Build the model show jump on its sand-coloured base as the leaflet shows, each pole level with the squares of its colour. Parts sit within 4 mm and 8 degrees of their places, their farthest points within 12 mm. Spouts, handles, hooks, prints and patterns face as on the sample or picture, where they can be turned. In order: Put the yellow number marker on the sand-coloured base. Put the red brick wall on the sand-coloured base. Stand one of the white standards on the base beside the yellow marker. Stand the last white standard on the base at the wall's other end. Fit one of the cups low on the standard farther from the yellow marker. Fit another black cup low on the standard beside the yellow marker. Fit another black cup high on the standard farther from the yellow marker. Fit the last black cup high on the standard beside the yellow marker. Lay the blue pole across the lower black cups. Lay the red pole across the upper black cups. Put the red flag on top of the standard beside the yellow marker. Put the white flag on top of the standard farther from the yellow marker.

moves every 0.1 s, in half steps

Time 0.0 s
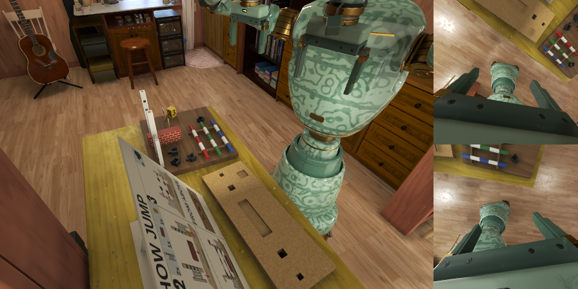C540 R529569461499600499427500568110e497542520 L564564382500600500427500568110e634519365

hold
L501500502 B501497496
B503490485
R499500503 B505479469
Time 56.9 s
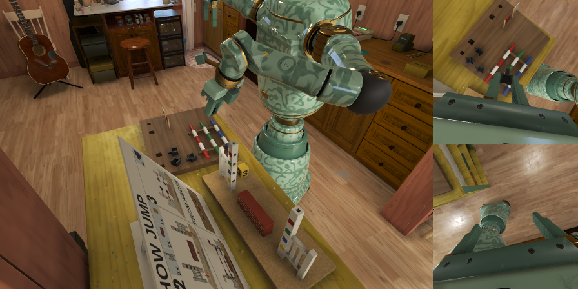C540 R497569542499600500467500594110e495542608 L500598406467591527562500578023e585563371

L526464426500432500500
L526464426500430500500
L525466425500430500500
L527466424500430500500
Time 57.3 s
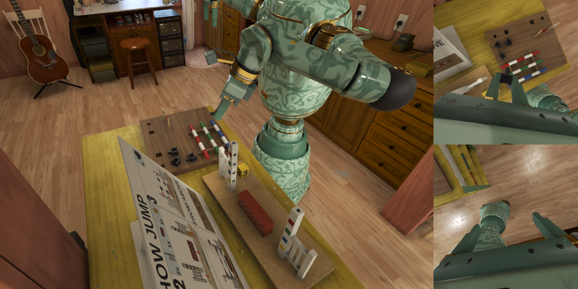C540 R497569542499600500467500594110e495542608 L506590390458590507516500599023e596560371

L527468424500430500500
L527470426500430500500
L529472425497428499500
L531474424499428498500
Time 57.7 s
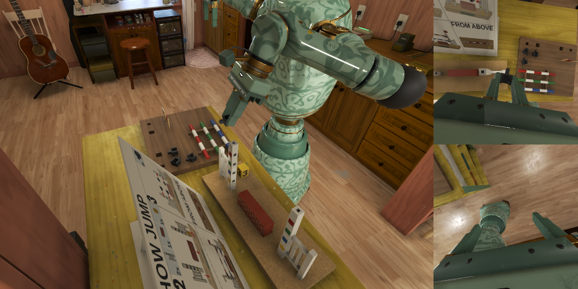C540 R497569542499600500467500594110e495542608 L511584374460590485465500594023e601559371

L532474422500430500500
L534476421500430500500
L536482420500430500500e497490499
L538486419500428500500e495490498
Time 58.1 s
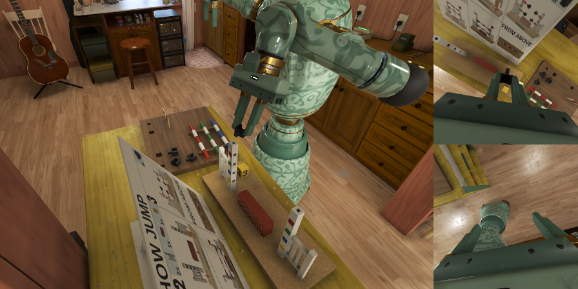C540 R497569542499600500467500594110e495542609 L519580356472591468424499564023e601558371

L538492419498430501500e493492499
L538500419497432499500e488496498
L538514419500432500500e488498498
L537530422500434500500e488500498
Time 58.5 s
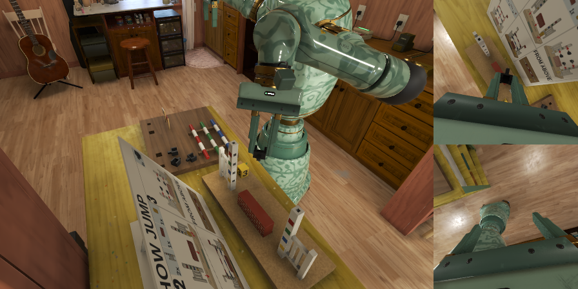C540 R497569542499600500467500594110e495542609 L527581339491591459402499520023e599557371

L534550432500436500500
L532568441500436500500
L526584454500438500500
L520592466500442500500
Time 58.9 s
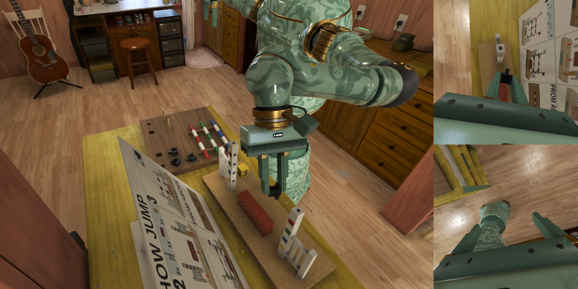C540 R497569542499600500467500594110e495542609 L533596328511591459403500474023e596558371

L516596476500450500500
L513590484500460500500
L509570490500474500500
L504550494500488500500
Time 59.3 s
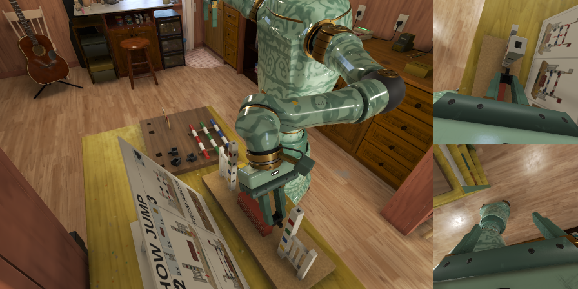C540 R497569542499600500467500594110e495542609 L535613324521591463413500450023e592562371

L502524499
hold
hold
hold
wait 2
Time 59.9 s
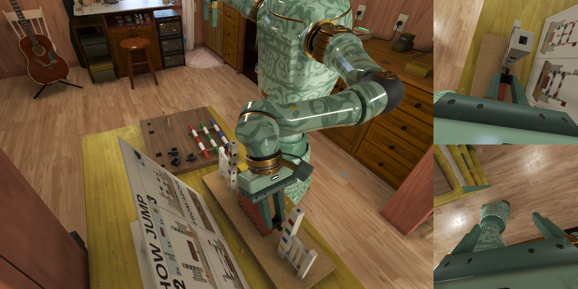C540 R497569542499600500467500594110e495542609 L535615324521591463413500450023e592563371

hold
L502500499
L505502496500498500500
L508504494
L508504494
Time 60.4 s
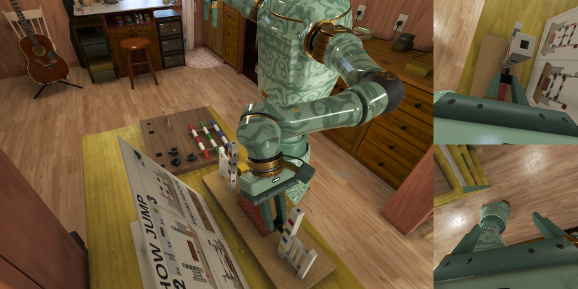C540 R497569542499600500467500594110e495542609 L536615323522591464414500449023e592563371

L508502494
L508500492
L507500491
L507500491503500501500
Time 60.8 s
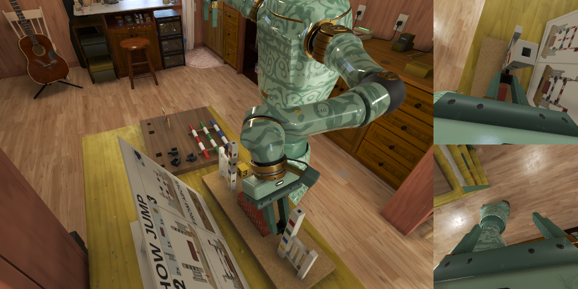C540 R497569542499600500467500594110e495542609 L538616321521591464414500449023e592563371

L507498491
L507500491
L506500489501500502500
L508502488
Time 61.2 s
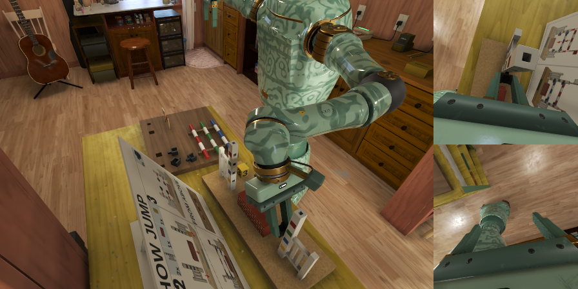C540 R497569542499600500467500594110e495542609 L538615320520591465414500449023e593563371

L509502490
hold
hold
hold
L501506502497500499500
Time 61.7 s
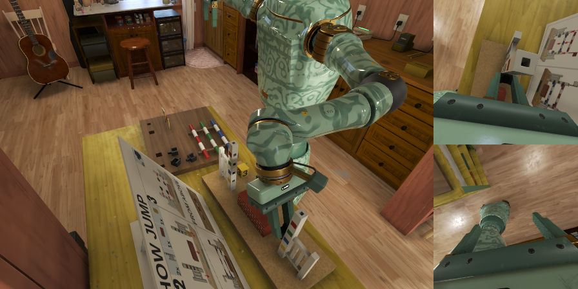C540 R497569542499600500467500594110e495542609 L539615319520591465414500449023e593563371

L498510505494500496500
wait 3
L502500499
hold
hold
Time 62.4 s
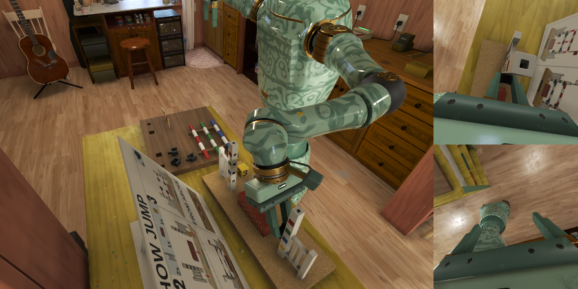C540 R497569542499600500467500594110e495542609 L539616320522590463414500449023e593564371

hold
L500500500500500500515
hold
hold
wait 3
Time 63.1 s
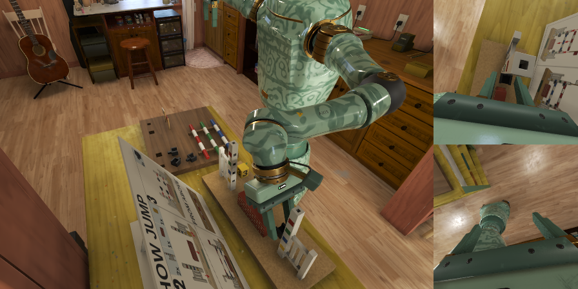C540 R497569542499600500467500594110e495542609 L539616320522590463414500449038e593564371

L497484508
L494466518500502500500
L495452530500506500500
L498450542500510500500
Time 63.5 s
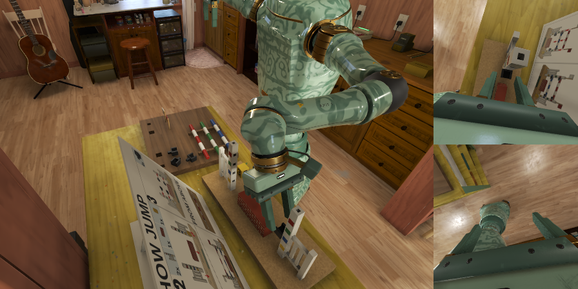C540 R497569542499600500467500594110e495542609 L538610323521590462413500451038e594562371

L504454566500520500500
L508460588500530500503
L504474602500538500500
L493488607502544499500
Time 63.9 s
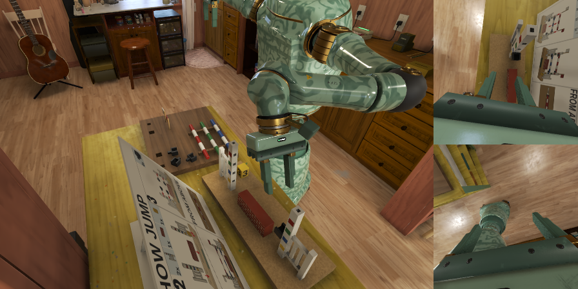C540 R497569542499600500467500594110e495542609 L538602340513590458405499469041e603561371

L478504609502550499500
L466518605502552499500
L455526601502552499500
L447530596502554499500
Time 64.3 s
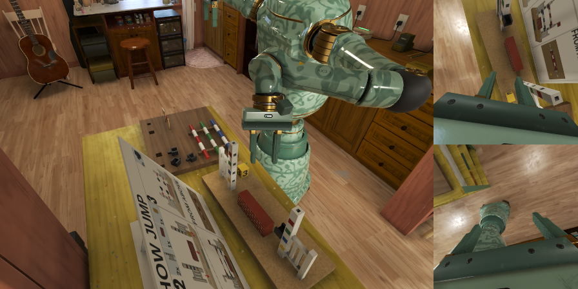C540 R497569542499600500467500594110e495542609 L532605361497590456400499505041e604562371

L442534594502556499500
L437534589502554499500
L430532586502554499500e441502499
L421530581502552499500
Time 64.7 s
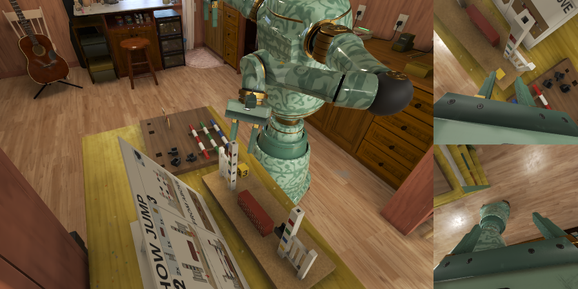C540 R497569542499600500467500594110e495542608 L520611378484590460408500539041e594563371

L413526573503548501500
L407524567503546501500
L407520552501538502500
L410522540500530500500
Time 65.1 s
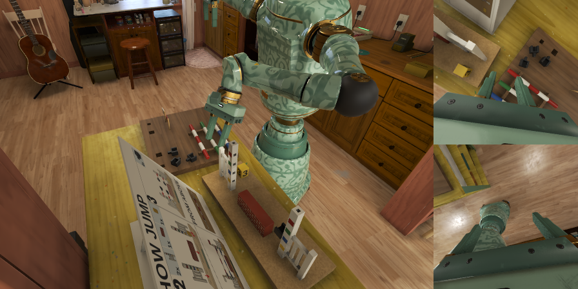C540 R497569542499600500467500594110e495542608 L502617393472591469426500568041e578565373

L431524522501520502500
L456524508501510502500
L480514498
hold
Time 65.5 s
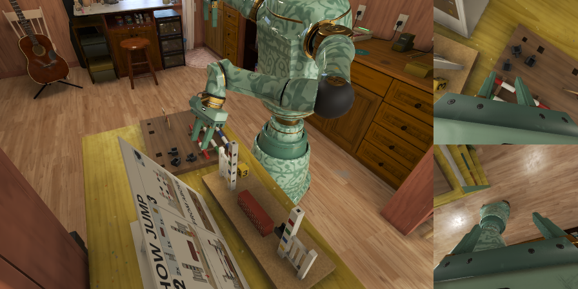C540 R497569542499600500467500594110e495542608 L489622397468591473435500576041e570568375

hold
hold
hold
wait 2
L492514492500502500500
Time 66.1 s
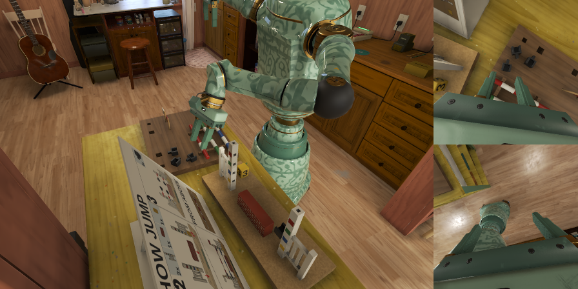C540 R497569542499600500467500594110e495542608 L489622396468591473435500576041e570568375

L483528485
L480540482
L483542485
L487536490
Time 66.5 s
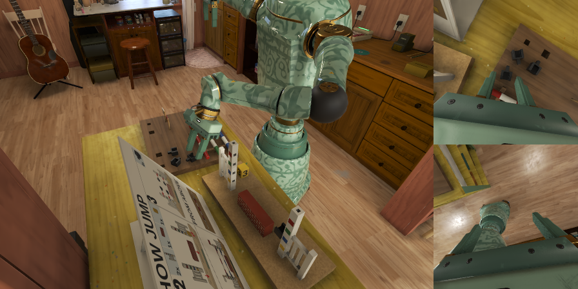C540 R497569542499600500467500594110e495542608 L485630393468591473436500576041e568572376

L491524493
L496512495
hold
hold
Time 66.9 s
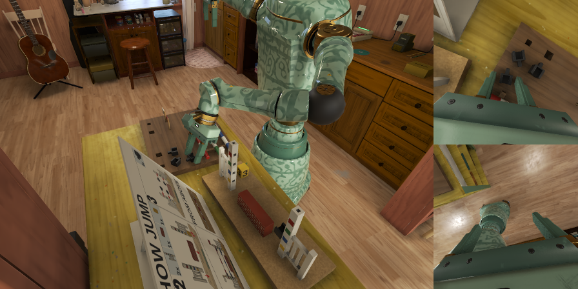C540 R497569542499600500467500594110e495542608 L484633392468591473436500576041e567574376

L502498499498500501460
hold
hold
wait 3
L500486500
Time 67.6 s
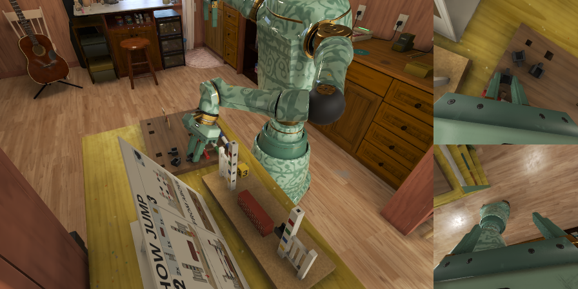C540 R497569542499600500467500594110e495542608 L484633392467590472436500576023e567574376

L497472497501502502500
L483472485501508502500
L471478471502514499500
L473466455502520499500
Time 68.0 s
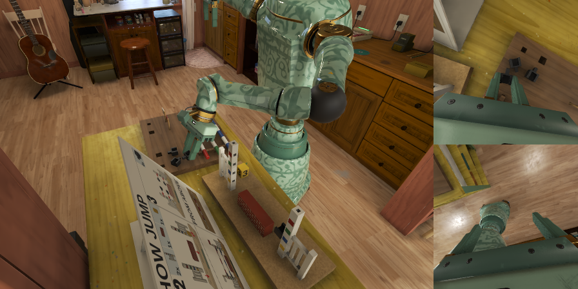C540 R497569542499600500467500594110e495542608 L481628389466591475440500580023e567572376

L483448444500528500500
L503430440498538501500
L517422441500544500500
L526418444500548500500
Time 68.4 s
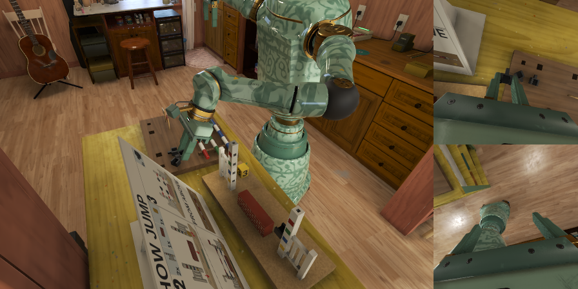C540 R497569542499600500467500594110e495542608 L480615377461591484462499592023e573568374

L532418448500552500500
L537420450500554500500
L538422452500556500500
L543426452499556498500
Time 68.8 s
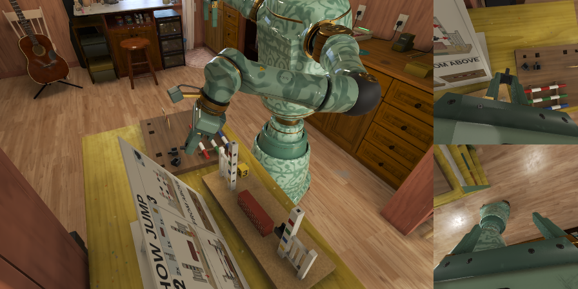C540 R497569542499600500467500594110e495542609 L486600367457591499494499600023e581564372

L547428452499558498500e506476500
L553436452499556498500e500474500
L560444451500556500500e498476501
L564470456499550498500
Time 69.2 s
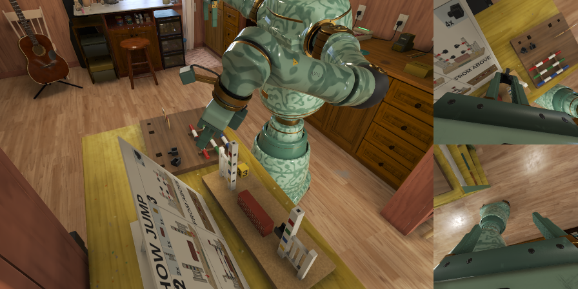C540 R497569542499600500467500594110e495542609 L498584356462591518539498592023e583559372

L563498465497544499500
L562536476497544499500
L558566489499546498500
L550588501501544497500
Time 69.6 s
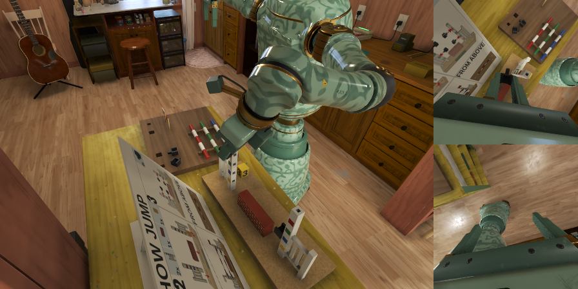C540 R497569542499600500467500594110e495542609 L511590350470591529568499574023e587561371

L542596506499542498500
L531596513500538500500
L524588516500530500500
L514568514500518500500
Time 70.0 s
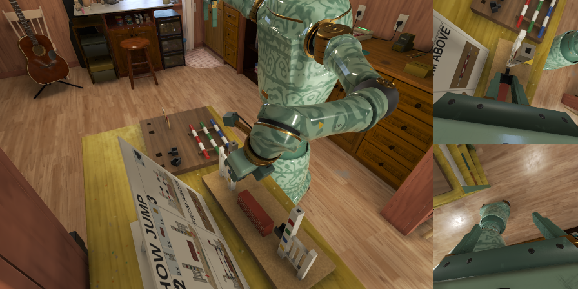C540 R497569542499600500467500594110e495542609 L518608352478591535584499555023e591568371

L506544510500508500500
L502522506
L501508502
hold
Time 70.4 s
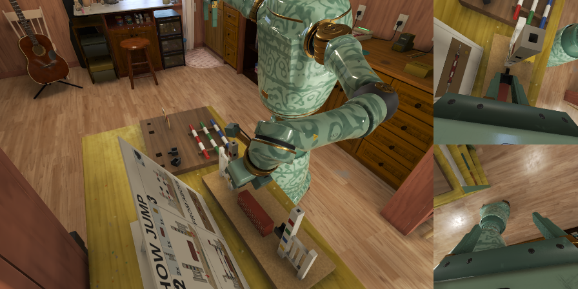C540 R497569542499600500467500594110e495542609 L519617354481591537587498550023e592569371

hold
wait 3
L499498503497500499500
L499496507
L499494509497500499500
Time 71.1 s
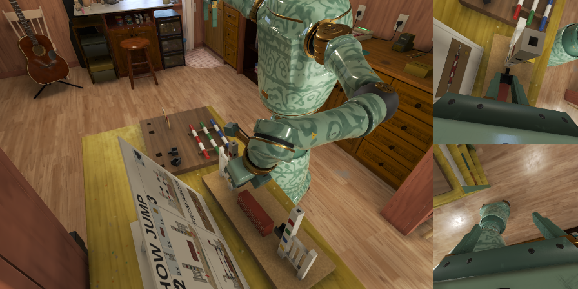C540 R497569542499600500467500594110e495542609 L519616354481591536587499550023e592569371

L499494509496500500500
L498496510
L495498513
L494500511
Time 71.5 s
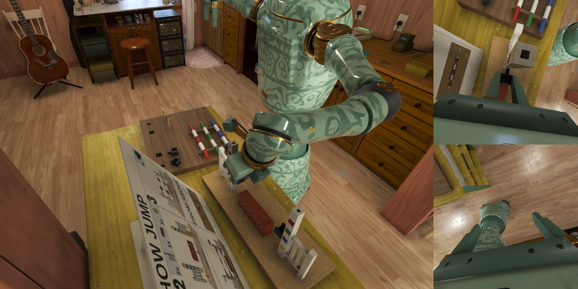C540 R497569542499600500467500594110e495542609 L518616356481592534587499550023e593569371

L496500510499500498500
L496498510
L494498511497500499500
L495498513
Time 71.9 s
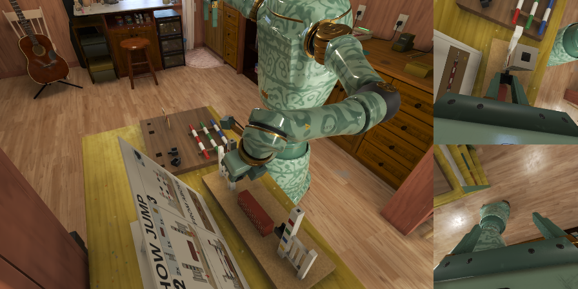C540 R497569542499600500467500594110e495542609 L517616358482593533586499550023e593569371

L495500513
L494500511500500500500
L495502509
hold
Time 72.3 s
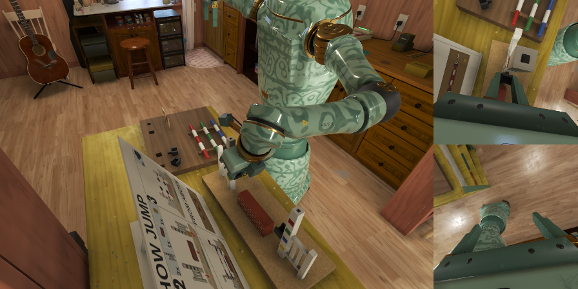C540 R497569542499600500467500594110e495542608 L516615359482593532586499550023e593569371

L498502505500500500500
hold
hold
L501506502503500503500
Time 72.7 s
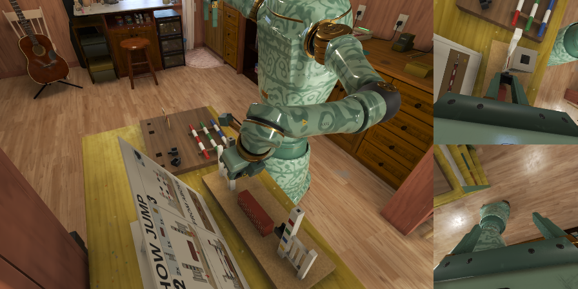C540 R497569542499600500467500594110e495542609 L516615359482593531586499551023e593569371

L502510499506500504500
L501510497505500502500
L500506500
hold
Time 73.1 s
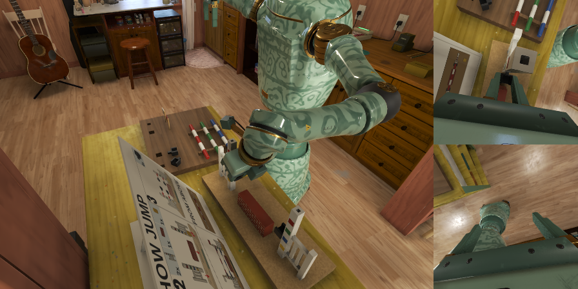C540 R497569542499600500467500594110e496542609 L517616359481592534586499550023e593569371

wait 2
L499504507
L496506510497502499500
L493506514497502497500
L493506514497502497500
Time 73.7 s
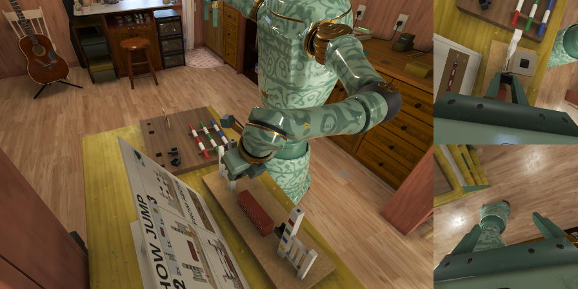C540 R497569542499600500467500594110e495542608 L517616359481593533586500550023e593569371

L494508511
L496508510499500498500
hold
hold
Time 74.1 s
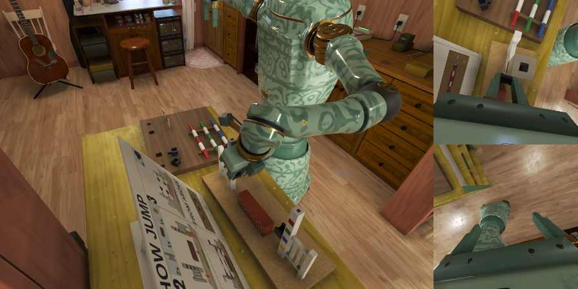C540 R497569542499600500467500594110e495542608 L516615360482593532586500550023e593569371

L497512503502500499500
L498514501504500500500
L500514500505502502500
L502514499
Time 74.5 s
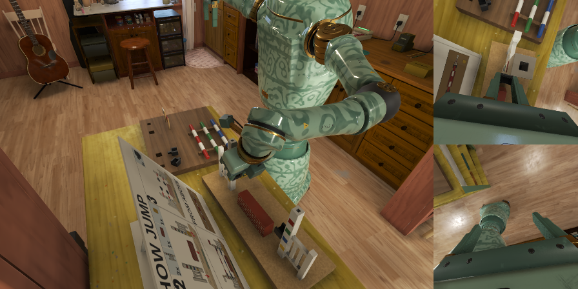C540 R497569542499600500467500594110e495542609 L516616359481592534587500550023e593569371

L500514500
L501512502499500498500
hold
hold
L500500500500500500500
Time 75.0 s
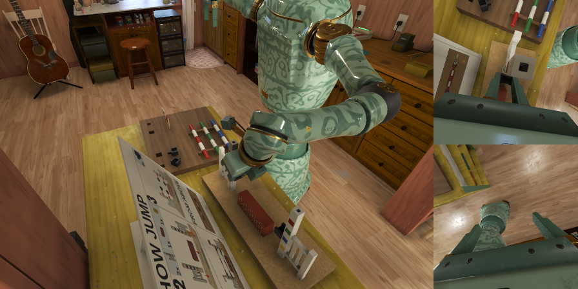C540 R497569542499600500467500594110e495542609 L517616359480591535587500550023e593570371

hold
hold
hold
L500500500500500500515
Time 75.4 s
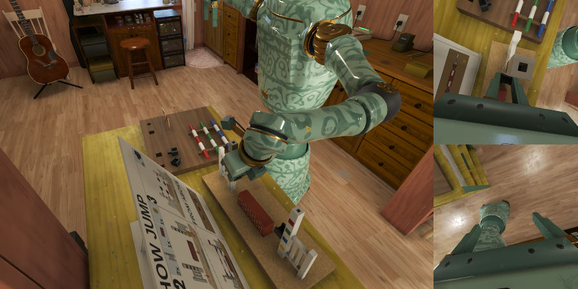C540 R497569542499600500467500594110e496542609 L517616359480591535587500550023e593570371

hold
hold
hold
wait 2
L505488496497500499500
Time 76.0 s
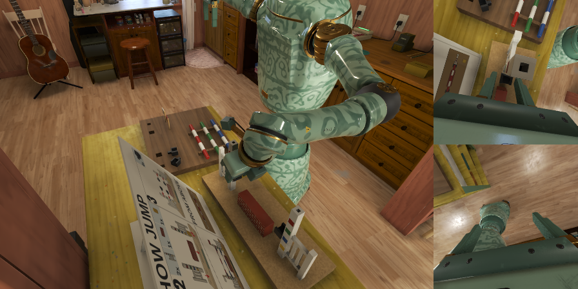C540 R497569542499600500467500594110e495542609 L517616359480591535587500550038e593570371

L506474489
L503458481499498498500
L491446473502494499500
L469438461501486502500
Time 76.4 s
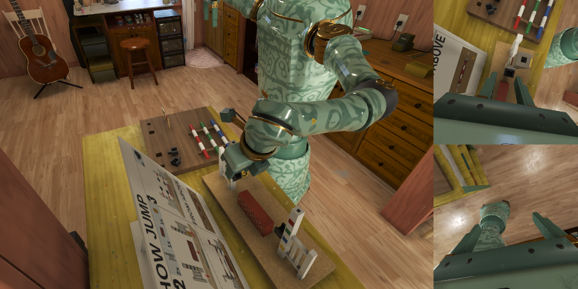C540 R497569542499600500467500594110e495542609 L516607354479592535585499553038e591568371

L446434453501480502503
L428430458501474502500
L418428469501470502500
L414428491501468502500
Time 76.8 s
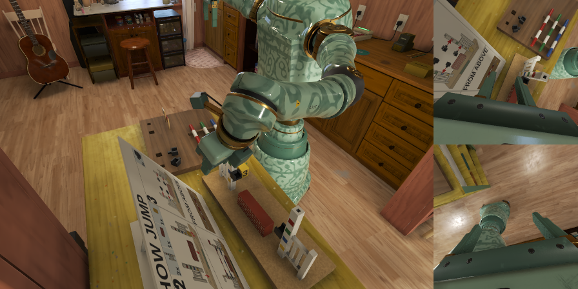C540 R497569542499600500467500594110e495542609 L501592346472591531574499568041e572561374

L412434513501466502500
L412440534501462502500
L415448551499460503500
L420458564500460504500
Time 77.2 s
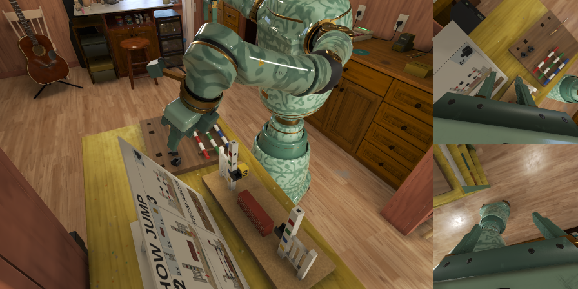C540 R497569542499600500467500594110e495542609 L485582353465590524556499583041e560555379

L429466573502460506500e500490500
L435480583502458506500
L445496590502458504500
L457518594502460504500
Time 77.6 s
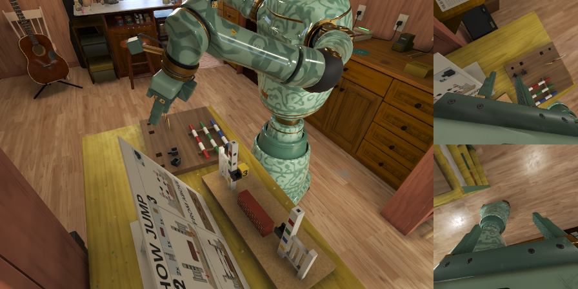C540 R497569542499600500467500594110e495542609 L469578372456589511525500597041e561554379

L471538592500460504500
L489558583500462504500
L505574574502462506500
L515584563502464506500
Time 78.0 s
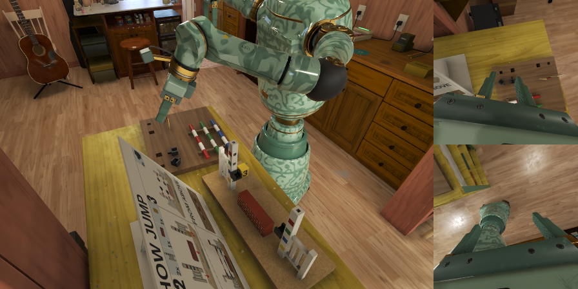C540 R497569542499600500467500594110e495542609 L468591389451587498497501600041e563558378

L523590555502466504500
L527594549501470502500
L529598544501472502500
L525594535501476502500
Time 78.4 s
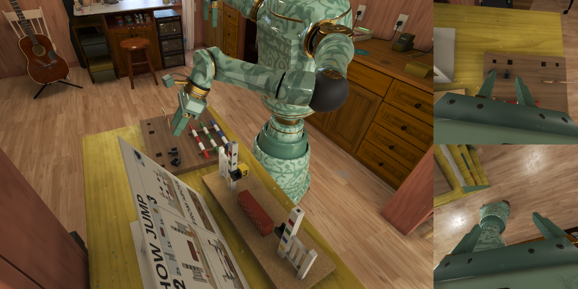C540 R497569542499600500467500594110e495542609 L473611399451586487476501597041e566565376

L522584526501480502500
L514566518501488502500
L506546508500494500500
L502524504
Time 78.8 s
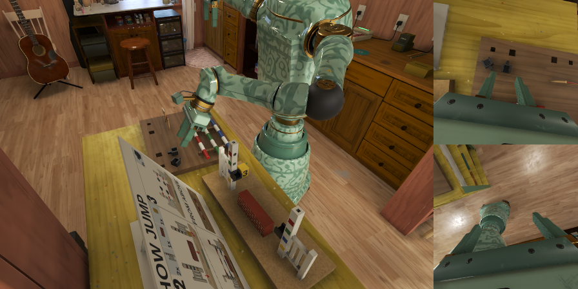C540 R497569542499600500467500594110e495542609 L475624402452586483468501595041e566571377

hold
L500498500
hold
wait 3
L490508496499502503500
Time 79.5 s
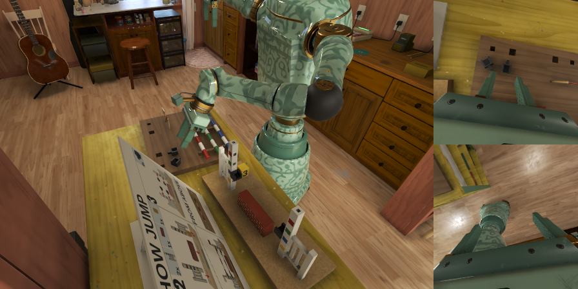C540 R497569542499600500467500594110e495542609 L475624402452586483468501595041e566571377

L479518491500502504500
L476528490
L477532492e486510508
L482528494
